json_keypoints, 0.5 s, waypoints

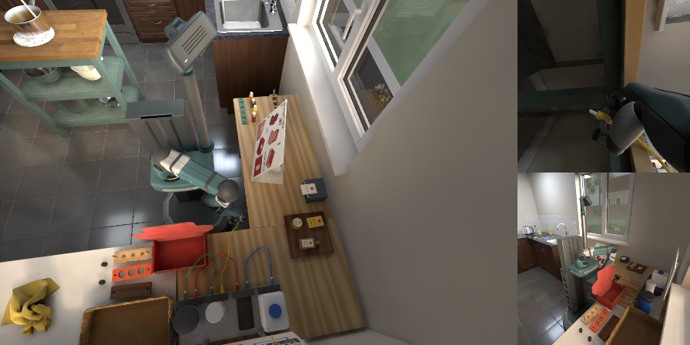R 313 299 680, 69 19 -70, 4 95 30, 1, tips 18 34 106, 20 57 107, 7 44 67. Base. Camera 640 282 2037, -43 12 -89, 15 99 6
{"arm": {"points": [230.3, 276.3, 763.3, 313.0, 289.3, 676.7, 313.8, 309.2, 682.9], "thumb": [17.9, 34.2, 105.7], "index": [20.4, 56.6, 107.5], "middle": [6.7, 43.7, 67.4]}, "base": [0.0, 0.0, 0.000]}

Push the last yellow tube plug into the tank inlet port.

{"arm": {"points": [233.7, 277.2, 779.2, 311.5, 288.9, 688.0, 312.9, 307.9, 693.9], "thumb": [18.9, 44.2, 100.8], "index": [20.3, 45.6, 101.5], "middle": [6.7, 43.7, 64.0]}, "base": [0.1, 0.0, 0.000]}
